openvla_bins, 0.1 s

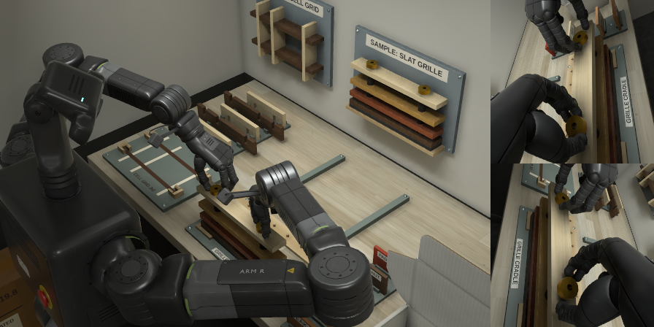R 38 134 1538, 6 80 60, -20 -58 79, 36, tips 15 22 124, 24 73 125, 6 72 125, -10 41 63, -22 39 57. L -68 57 1649, 5 80 60, -89 -23 38, 21, tips 16 -28 124, 23 -64 125, 6 -65 125, -9 -40 60, -21 -41 55. Base. Camera 2040, -6 -79 -61

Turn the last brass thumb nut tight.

128 128 128 126 103 109 94 128 128 128 128 128 128 128 128 128 128 128 129 128 128 128 128 128 128 129 153 147 17 128 128 128 128 128 128 128 128 128 128 128 128 128 128 128 128 128 128
